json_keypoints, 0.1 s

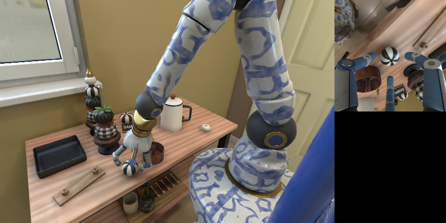R 356 256 829, 29 11 -95, 89 32 31, 75, tips 0 -45 147, 39 23 147, -39 23 147. Base. Camera -49 442 1258, 68 -56 -47, -62 -78 4
{"arm": {"points": [321.5, 242.5, 942.5, 314.1, 240.7, 813.8, 398.7, 271.0, 843.3], "thumb": [0.0, -45.1, 146.6], "index": [39.2, 22.7, 146.7], "middle": [-39.4, 22.7, 146.5]}, "base": [0.0, 0.0, 0.000]}

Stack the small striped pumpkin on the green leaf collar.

{"arm": {"points": [322.6, 242.8, 940.1, 315.2, 241.1, 811.3, 400.0, 271.4, 840.9], "thumb": [0.0, -44.9, 146.8], "index": [39.1, 22.7, 146.8], "middle": [-39.0, 23.1, 146.6]}, "base": [0.0, 0.1, 0.000]}
